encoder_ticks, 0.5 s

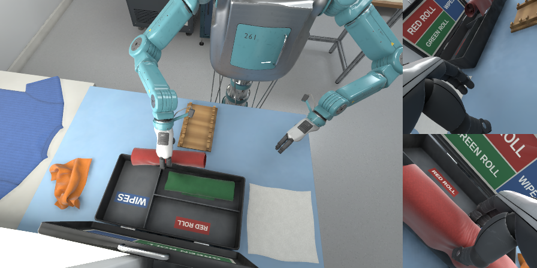R joints 46 43 -40 92 37 -70 33, 575 -300 983, 2 0 -100, 100 -1 2, 36, tips 15 19 124, 22 70 125, 4 71 126. L joints 56 54 -75 113 49 -40 20, 456 143 947, 10 -10 -99, -70 70 -14, 60, tips 15 -9 124, 22 -84 126, 4 -84 125. Torso joints 391. Base. Camera 835 -182 1683, -46 -1 -89, -9 100 3
2576,2540,1588,3099,2471,1257,2421,36,15,19,124,22,70,125,4,71,126,2682,2658,1190,3333,2604,1598,2278,60,15,-9,124,22,-84,126,4,-84,125,391,0,0,2048

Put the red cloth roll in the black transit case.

2579,2542,1590,3104,2473,1251,2421,22,18,55,113,20,47,118,5,58,121,2681,2658,1190,3335,2601,1597,2280,60,15,-9,124,22,-84,126,4,-85,125,391,3,12,2050
